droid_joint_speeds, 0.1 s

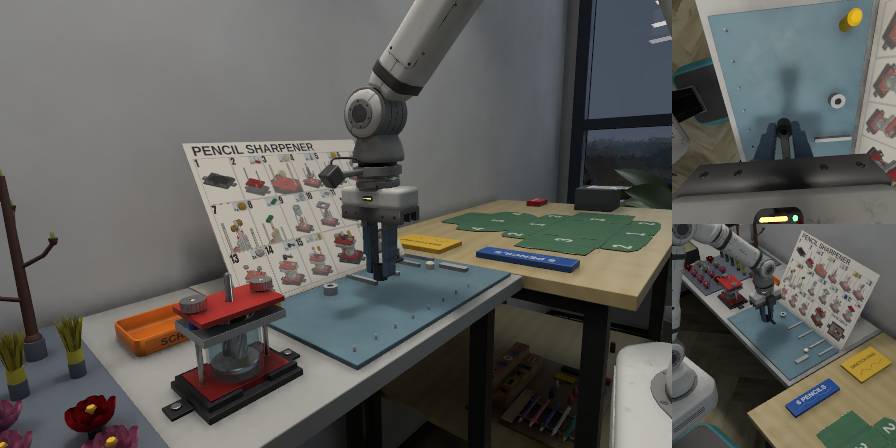R joints 6 14 124 -1 42 95, 468 -49 67, 0 -1 -100, 98 -18 0, 21. Torso joints 390. Camera 184 458 245, 57 -80 -19, -82 -58 -5

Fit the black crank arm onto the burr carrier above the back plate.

[-0.53, -0.10, -0.16, 0.00, 0.26, 0.53, 1.00, 0.000]
